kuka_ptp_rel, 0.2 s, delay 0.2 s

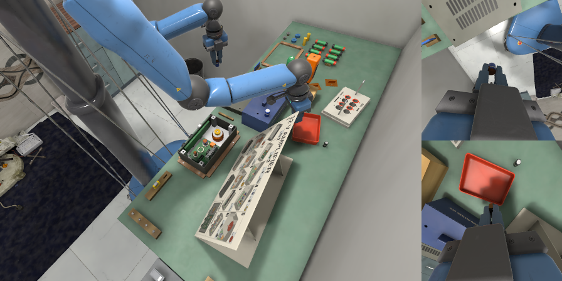R joints 1 18 74 -3 -81 1, 594 -241 106, 20 -6 -98, -5 -100 5, 8. L joints -12 -4 111 0 -107 -72, 396 147 148, 0 0 -100, -100 -10 0, 17. Torso joints 816. Base. Camera 197 -673 780, 7 55 -83, 96 -27 -9

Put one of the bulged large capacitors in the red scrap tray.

R: PTP_REL {A1 0.55, A2 0.98, A3 -2.79, A4 0.33, A5 2.30, A6 1.83}
R: GRIP(0.3)
L: GRIP(0.4)
